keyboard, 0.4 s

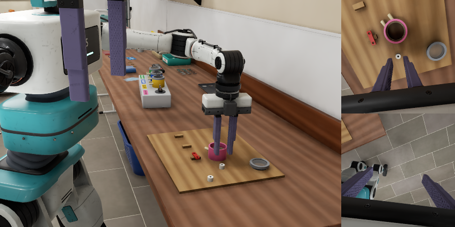R -102 139 515, 0 100 0, -23 0 -97, 128. L 159 461 931, 0 100 0, 99 0 13, 28. Base. Camera 531, 0 35 94, 100 -1 0

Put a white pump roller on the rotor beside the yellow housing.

L> f37
